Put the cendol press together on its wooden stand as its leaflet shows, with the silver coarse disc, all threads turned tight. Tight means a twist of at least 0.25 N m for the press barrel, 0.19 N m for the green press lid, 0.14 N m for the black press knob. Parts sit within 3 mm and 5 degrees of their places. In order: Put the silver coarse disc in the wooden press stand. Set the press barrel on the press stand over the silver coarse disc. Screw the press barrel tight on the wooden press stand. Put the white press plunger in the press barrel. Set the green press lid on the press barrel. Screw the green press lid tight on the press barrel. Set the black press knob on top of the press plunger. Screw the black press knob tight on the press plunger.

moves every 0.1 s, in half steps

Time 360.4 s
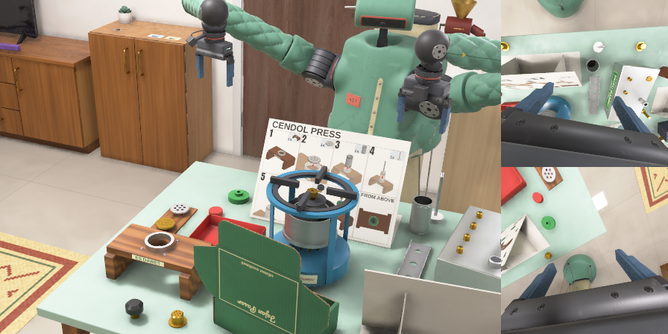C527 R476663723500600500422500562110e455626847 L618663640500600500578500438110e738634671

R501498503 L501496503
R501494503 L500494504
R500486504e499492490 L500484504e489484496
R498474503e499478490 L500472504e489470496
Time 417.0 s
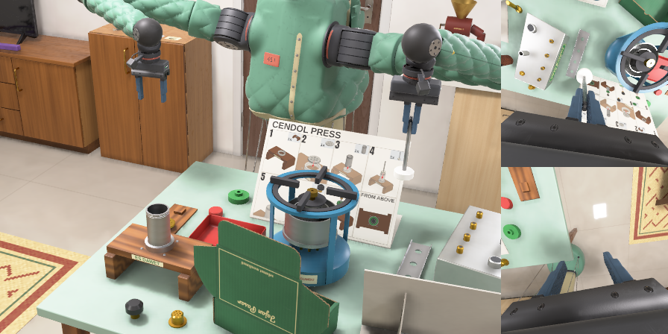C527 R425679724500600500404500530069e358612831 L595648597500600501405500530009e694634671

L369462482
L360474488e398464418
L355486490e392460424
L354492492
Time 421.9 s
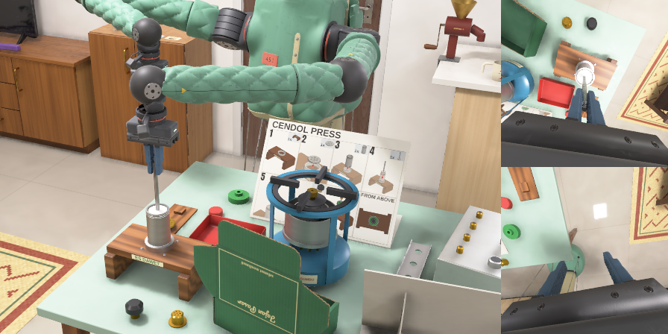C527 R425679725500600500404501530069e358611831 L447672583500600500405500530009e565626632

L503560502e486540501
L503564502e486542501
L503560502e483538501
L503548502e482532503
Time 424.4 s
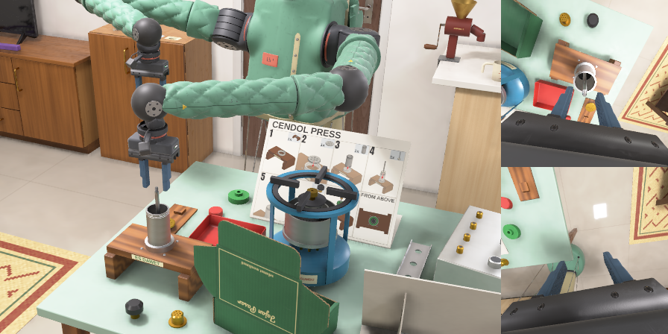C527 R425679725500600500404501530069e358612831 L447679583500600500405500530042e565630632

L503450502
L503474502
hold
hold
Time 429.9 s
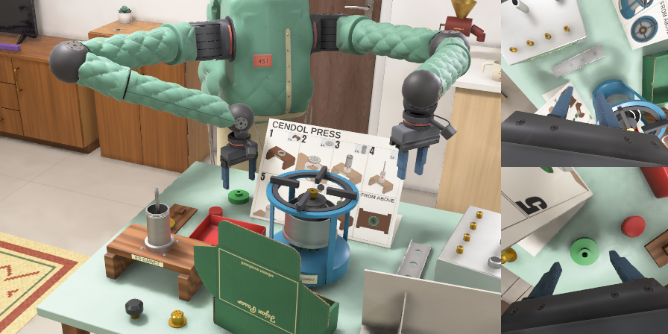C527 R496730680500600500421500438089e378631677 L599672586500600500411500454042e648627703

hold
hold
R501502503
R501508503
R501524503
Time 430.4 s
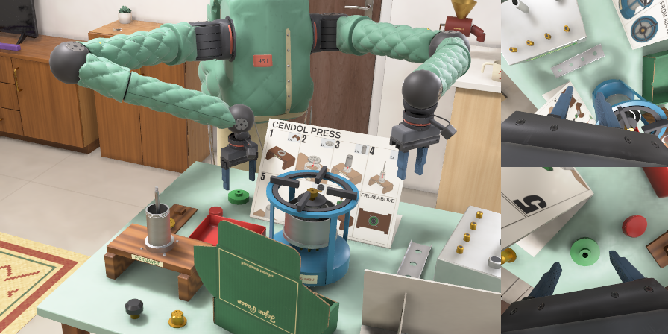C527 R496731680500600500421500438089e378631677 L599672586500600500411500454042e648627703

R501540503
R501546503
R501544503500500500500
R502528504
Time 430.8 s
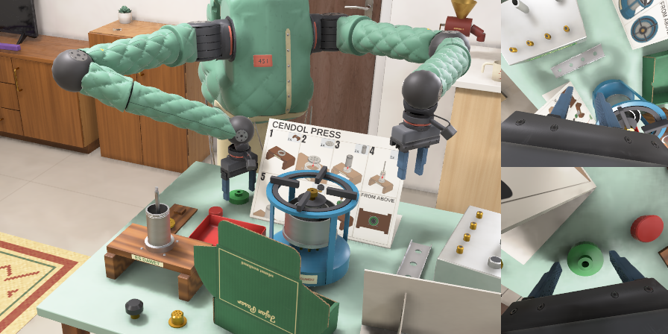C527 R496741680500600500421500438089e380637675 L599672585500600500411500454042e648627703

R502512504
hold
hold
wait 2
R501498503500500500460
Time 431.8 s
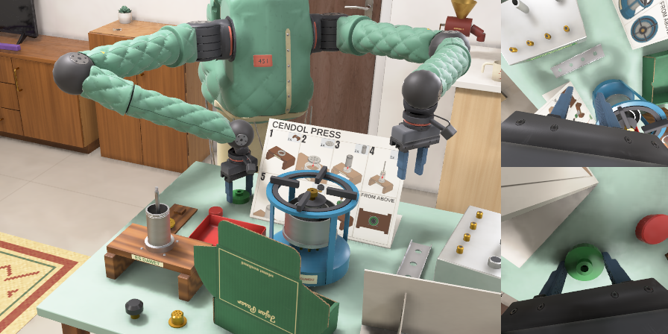C527 R496743680500600500421500438064e381638674 L599672586500600500411500454042e648627703

R501498503499500502490
R502498501499500502490
R502496501500500500500
hold
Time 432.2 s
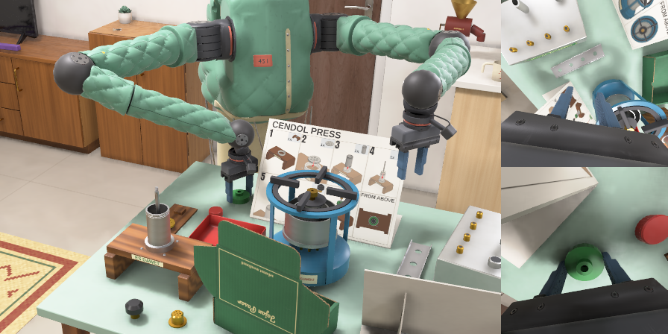C527 R496743680500600500421500438064e381638674 L599672586500600500411500454042e648627703

hold
R501498503
hold
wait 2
R501494503e508496495
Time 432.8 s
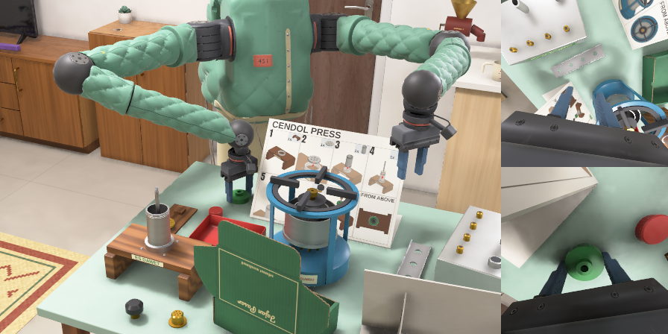C527 R496743680500600500421500438064e381638674 L599672586500600500411500454042e648627703

R501486503e505488496
R501466503
R501442503
R502416504
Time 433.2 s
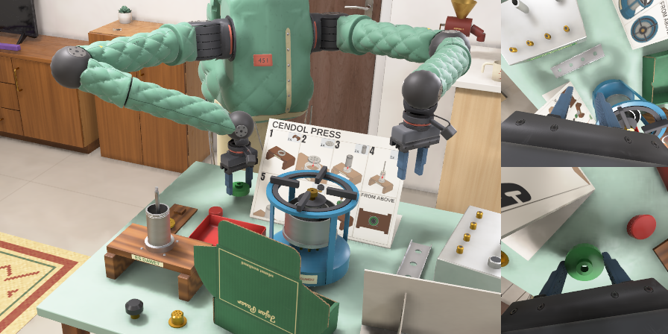C527 R496734681500600500421500438064e379634676 L599672586500600500411500454042e649626703

R502394501e487454518
R498386499e482448522
R497386493e484454523
R489398475500504500500e479462527
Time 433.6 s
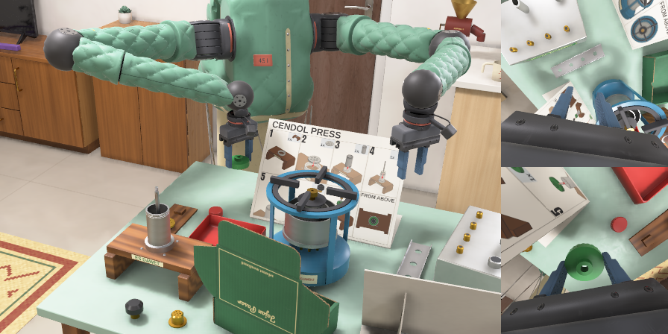C527 R495710679500600500421500438064e374623682 L599672586500600500411500454042e649626703

R478418454502508501500
R466434428502510501500
R456448411500512500500
R451458403499512502500e479504520
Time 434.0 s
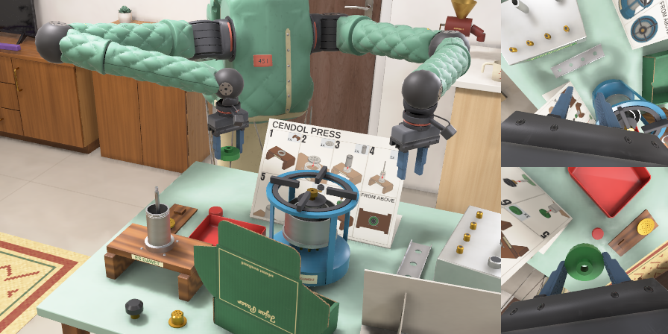C527 R487697662500600501417501445064e366620690 L599672585500600500411500454042e648627703

R450460400499512502500e487498513
R449460397497514501500e491494511
R452462401497514501500
R450460400499514502500
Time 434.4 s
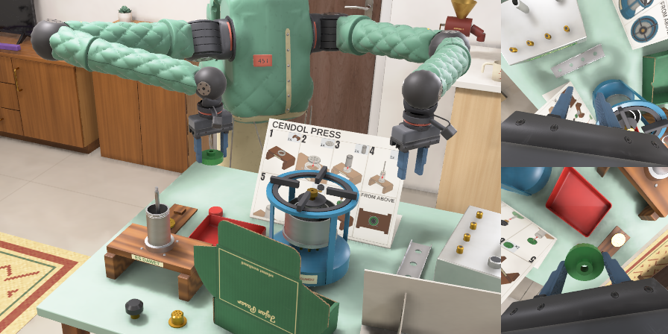C527 R476689639500600500411500454064e362620694 L599672586500600500411500454042e649627703

R450460400499514502500
R448462399497514501500e514490488
R448462399497514501500
R452460401499514502500
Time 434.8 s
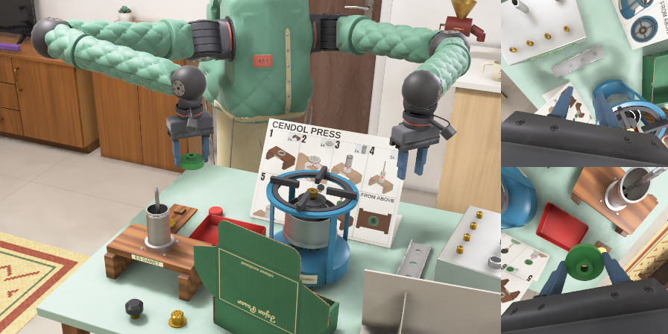C527 R465682619500600500407500462064e363618694 L599672585500600500411500454042e649627703

R452462401499512502500
R451462399497512501500e537486466
R450462400497514501500e539482465
R456468411499512502500
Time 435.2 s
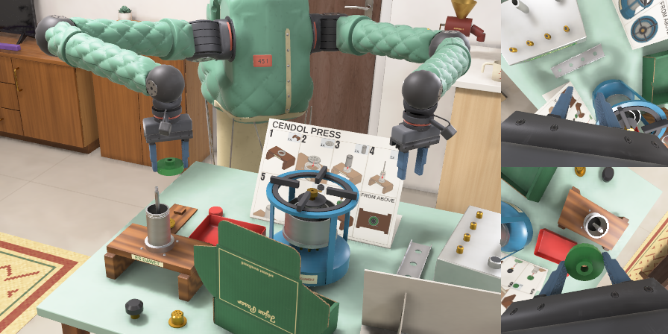C527 R453673594500600501404501473064e367616690 L599672585500600500411500454042e649627703

R464478425499510502500
R475490448497508501500
R487500471
R496508491
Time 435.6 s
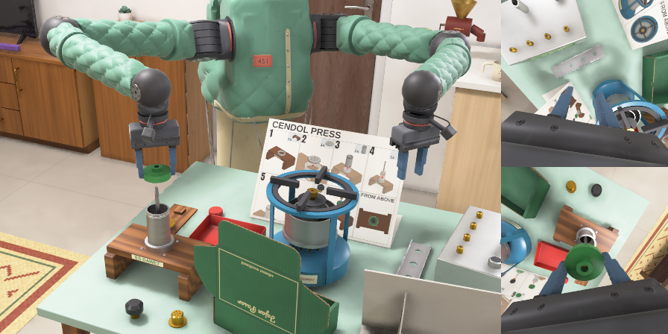C527 R448673583500600500403500477064e371615686 L599672585500600500411500454042e649627703

R502512501
R502512504
R501508503
hold
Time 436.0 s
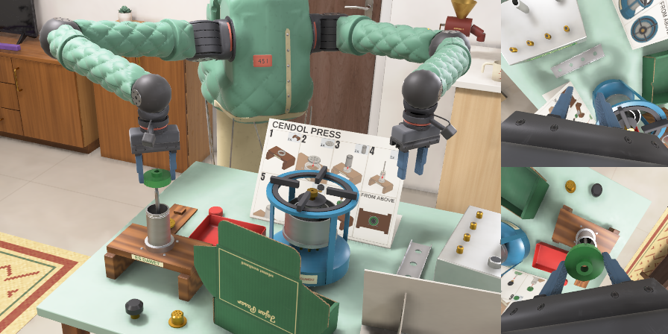C527 R448676583500600500403500477064e371616686 L599672586500600500411500454042e649626703

hold
R502496504
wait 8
R503494502
hold
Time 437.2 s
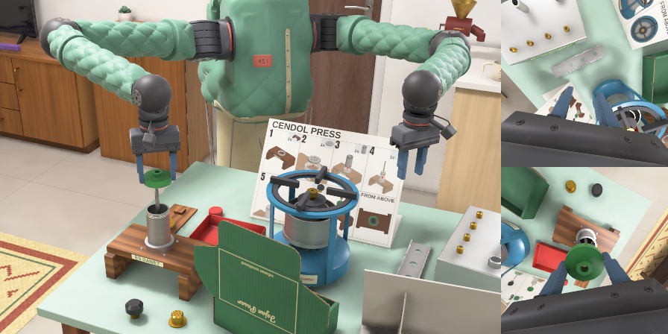C527 R448676583500600500403500477064e371616686 L599672586500600500411500454042e649627703

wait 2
R500498504
R500502504
R498514503
R497524501
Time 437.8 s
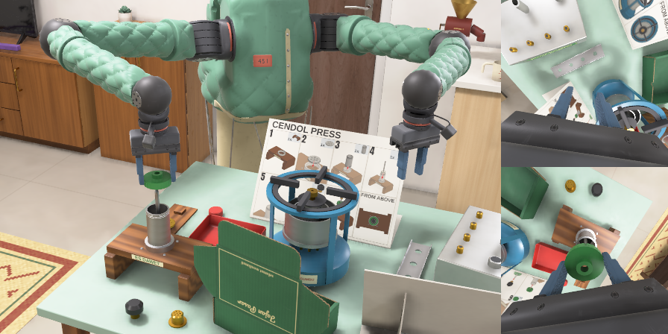C527 R448677583500600500403500477064e371617686 L599672586500600500411500454042e649626703

R497528501e519506481
R499528502e519506481
R500532504
R500542504
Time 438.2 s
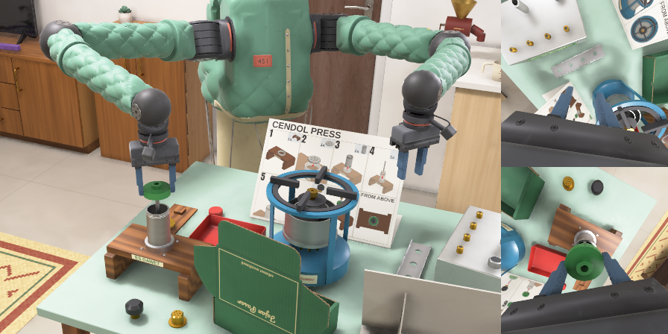C527 R447685583500600500403500477064e371619686 L599672586500600500411500454042e649627703

R501542503
R501538503
R502528504
R502512504
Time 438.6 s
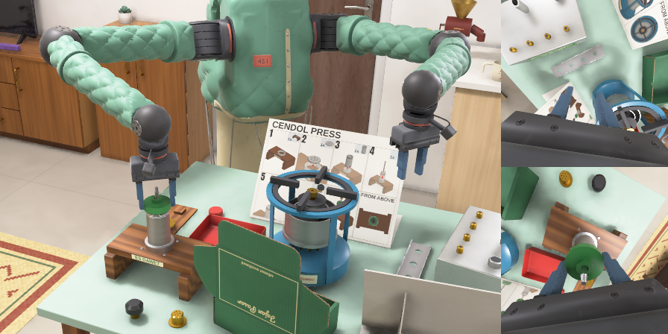C527 R447694583500600500403500477064e371622685 L599672586500600500411500454042e649627703

R502504504
hold
hold
hold
R501500503
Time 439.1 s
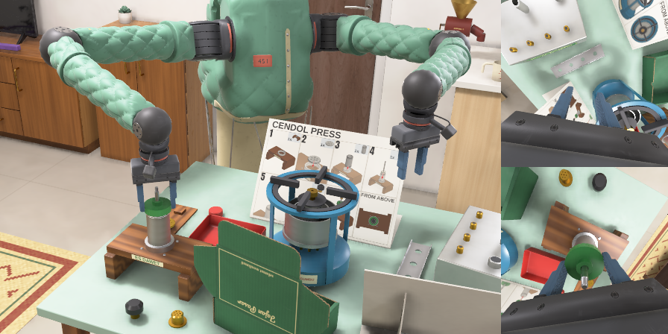C527 R447695583500600500403500477064e371623685 L599672586500600500411500454042e649627703

R501504503500508500500
R501502503500548500500e520496482
R502498501500590500500
R502496501500606500500
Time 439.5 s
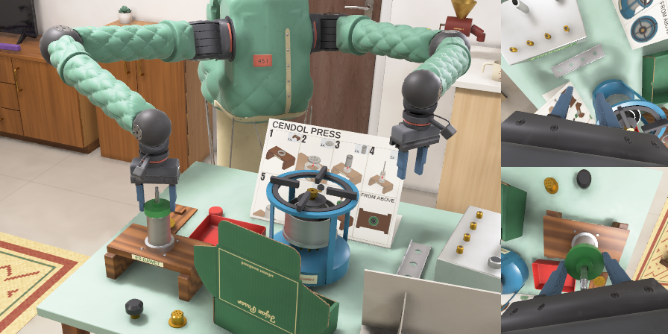C527 R447696583500600500400500502064e371622685 L599672586500600500411500454042e649626703

R501496503500608500500e519496484
R501496503500610500500
R501496503500608500500
R501496503500612500500e519494484
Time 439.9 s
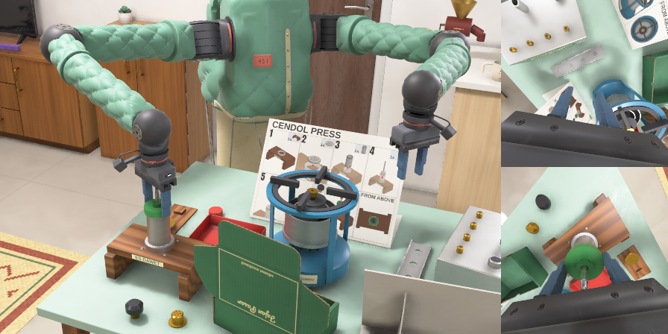C527 R447696583500600500442500582064e371621685 L599672586500600500411500454042e649627703

R501496503500610500500
R501496503500610500500e523490481
R501496503500608500500
R502496504500610500500
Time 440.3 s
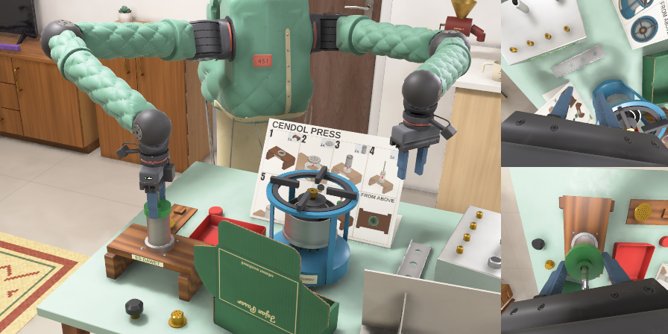C527 R447697583500600500523500597064e372618685 L599672586500600500411500454042e649627703

R502496504500608500500e523492481
R502496504500610500500
R502496504500612500500
R502496504500608500500e523492481
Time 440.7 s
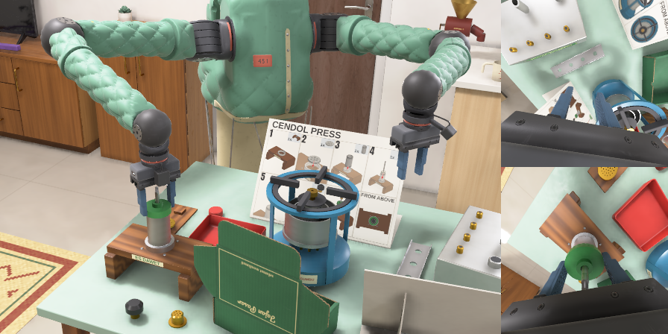C527 R447697583500600500587500549064e372616685 L599672586500600500411500454042e649627703

R503496502500610500500
R503496502500610500500
R503496502500608500500e522494483
R503496502500608500500
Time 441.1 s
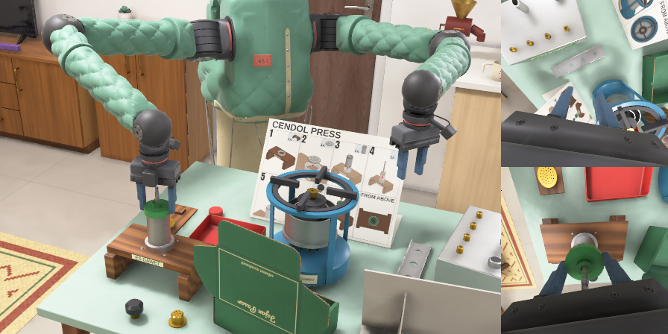C527 R447697583500600500595500468064e374613685 L599672586500600500411500454042e649626703

R503496502500612500500e524488484
R502496501500610500500
R502496501500608500500
R502496501500612500500e525488482
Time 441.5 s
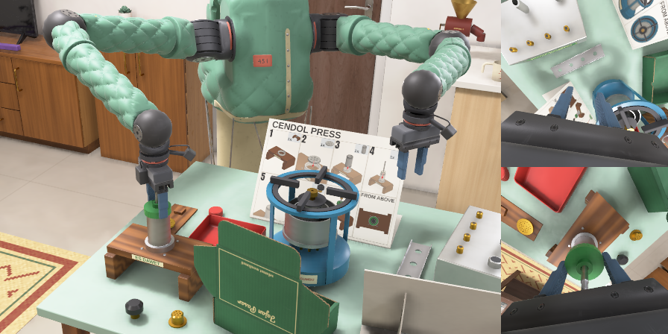C527 R447697583500600500548500412064e375611685 L599672586500600500411500454042e649627703

R502496501500608500500
R502498501500608500513
R502496501500572500500
R502496501500528500500
